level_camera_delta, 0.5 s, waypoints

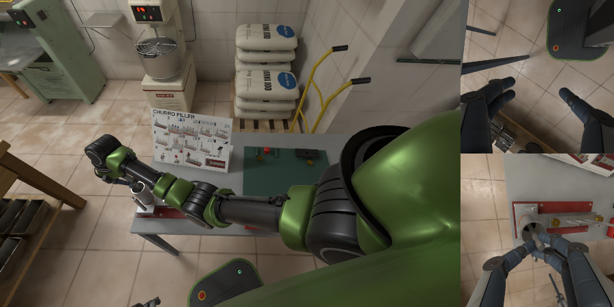R -393 691 348, 23 97 5, 97 -23 6, 0, tips 0 -10 144, 12 10 146, -12 -3 142. L -241 839 -79, -11 96 25, 38 27 -88, 70, tips 0 44 145, 12 -43 147, -12 -43 147. Base. Head -28 54. Camera 1731, 0 81 58, 100 0 0

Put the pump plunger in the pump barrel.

R500501500500500500522t500489501i500513500m500520503 L500500500500500500501t500500500i500500500m500500500 B500500500
